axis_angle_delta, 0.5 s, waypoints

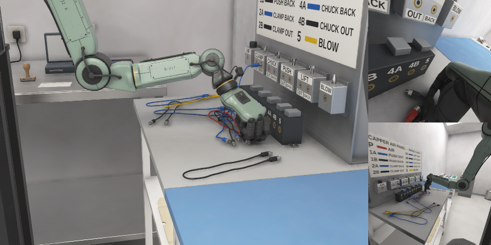R 641 -145 4, 15 8 -99, 48 -87 0, 0, tips 22 47 129, 25 63 132, 8 54 76, -13 52 67. Base. Camera 219 -1326 477, 17 93 -32, 98 -18 -1

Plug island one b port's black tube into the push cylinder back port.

position: 0.0 0.0 0.0; rotation: 0.24 0.48 -0.84 0.1; thumb: 0.1 -0.1 -0.3; index: 0.0 0.2 -0.3; middle: 0.0 -0.1 0.7; ring: 0.0 -0.2 0.6
base: 0.0 0.0 0.0
